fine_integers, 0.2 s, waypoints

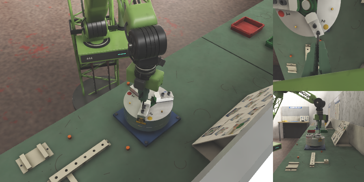R 853 77 207, 0 0 -100, 66 75 0, 5. Base. Camera 1393 -103 838, -67 19 -72, 25 97 2
85348,7728,20702,-11172,-29361,31,542,0,0,0

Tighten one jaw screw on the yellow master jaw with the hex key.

85155,7778,19902,-12765,-28704,30,0,5,-7,-2
